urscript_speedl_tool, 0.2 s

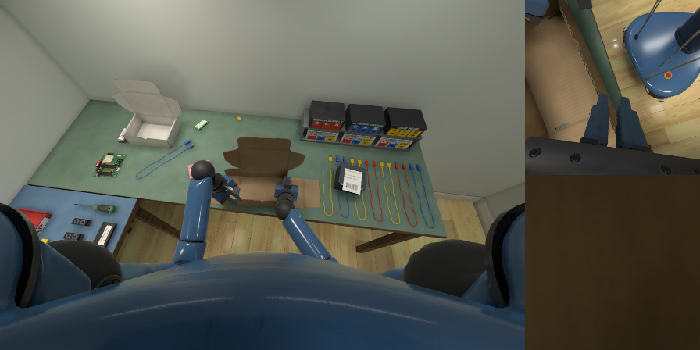R 114 831 417, 14 54 83, -99 0 16, 6. L -111 776 297, 38 92 -9, -59 16 -79, 15. Base. Head 0 62. Camera 881, 0 88 47, 100 0 0

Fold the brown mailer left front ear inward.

speedl(in_tool([0.000, 0.000, 0.000, 0.00, 0.00, 0.00]), a=5) # right
rq_move(255) # right
speedl(in_tool([-0.028, 0.051, -0.015, -0.22, -0.63, 1.21]), a=5) # left
rq_move(214) # left
set_base([0.000, 0.000, 0.00])
set_head([0.00, 0.00])
